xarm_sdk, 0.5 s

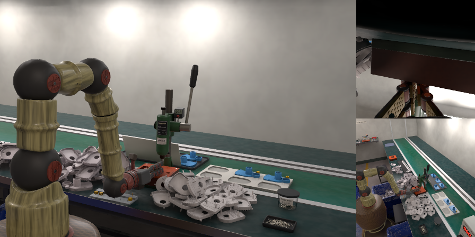R 680 -15 70, 100 -9 -2, 8 98 -17, 1. Base. Camera -725 -763 596, 89 42 -20, 43 -90 3
arm.set_servo_cartesian([679.7, -15.3, 70.2, -97.6, 80.2, -102.6])
arm.set_gripper_position(6)
base.move(0.0, 0.0, 0.0)

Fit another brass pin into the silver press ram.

arm.set_servo_cartesian([684.6, -15.1, 74.1, -97.8, 80.2, -102.7])
arm.set_gripper_position(1)
base.move(-0.2, 0.0, 0.0)
